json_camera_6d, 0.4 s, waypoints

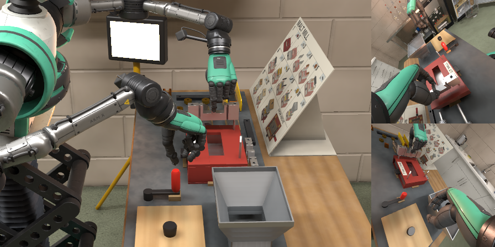R -9 71 1218, -1 87 49, 80 -29 52, 18, tips 15 31 124, 23 63 125, 6 64 125, -10 40 66, -21 39 60. L 76 -50 1541, -1 87 49, -5 -49 87, 5, tips 16 -32 124, 16 -59 125, 6 -45 63, -10 -43 55, -22 -42 51. Base. Camera 858, 0 -87 -49
{"right": {"position": [-0.009, 0.071, 1.218], "rotation": [-0.596, -0.395, 0.700, 0.803, -0.287, 0.522], "gripper": 0.018, "thumb": [0.015, 0.031, 0.124], "index": [0.023, 0.063, 0.125], "middle": [0.006, 0.064, 0.125], "ring": [-0.010, 0.040, 0.066], "little": [-0.021, 0.039, 0.060]}, "left": {"position": [0.076, -0.050, 1.541], "rotation": [-0.999, 0.010, -0.046, -0.045, -0.488, 0.871], "gripper": 0.005, "thumb": [0.016, -0.032, 0.124], "index": [0.016, -0.059, 0.125], "middle": [0.006, -0.045, 0.063], "ring": [-0.010, -0.043, 0.055], "little": [-0.022, -0.042, 0.051]}, "base": [0.000, 0.000, 0.000]}

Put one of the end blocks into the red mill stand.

{"right": {"position": [-0.009, 0.071, 1.218], "rotation": [-0.596, -0.395, 0.700, 0.803, -0.287, 0.522], "gripper": 0.018, "thumb": [0.015, 0.031, 0.124], "index": [0.023, 0.063, 0.125], "middle": [0.006, 0.064, 0.125], "ring": [-0.010, 0.040, 0.066], "little": [-0.022, 0.039, 0.060]}, "left": {"position": [0.076, -0.028, 1.554], "rotation": [-0.999, 0.010, -0.046, -0.045, -0.489, 0.871], "gripper": 0.000, "thumb": [0.018, -0.050, 0.118], "index": [0.019, -0.042, 0.119], "middle": [0.006, -0.044, 0.064], "ring": [-0.010, -0.043, 0.055], "little": [-0.022, -0.042, 0.051]}, "base": [0.000, 0.000, 0.000]}
